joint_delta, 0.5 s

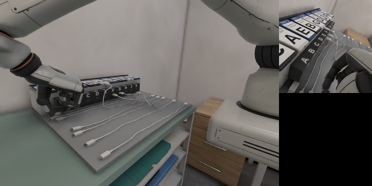R joints -49 59 60 -69 108 117, 602 379 48, 22 -7 -97, 0 -100 7, 0, tips 24 55 153, 28 76 156, 9 64 89, -14 61 80, -31 59 72. Torso joints 507. Base. Camera 123 546 254, 62 -74 -27, -76 -65 5

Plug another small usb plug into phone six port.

R522572387475532444500t502511495i502489493m500500500r500500500l500499501 B500500500
